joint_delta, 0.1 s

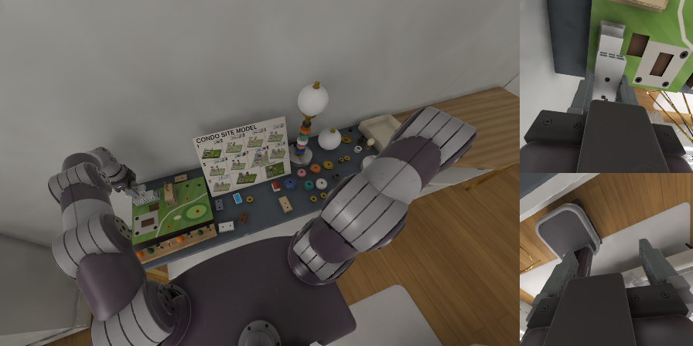R joints 69 8 54 118 -16 -1 -39, 139 -389 139, 1 -1 -100, -26 -97 1, 94. L joints 17 69 12 47 1 53 -108, 582 345 119, -1 -1 -100, -100 1 1, 35. Torso joints 771. Base. Camera 9 -24 874, 52 -19 -83, -34 -94 0

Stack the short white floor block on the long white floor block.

R499500500500501501500500 L501514501492504489496465 B500500500
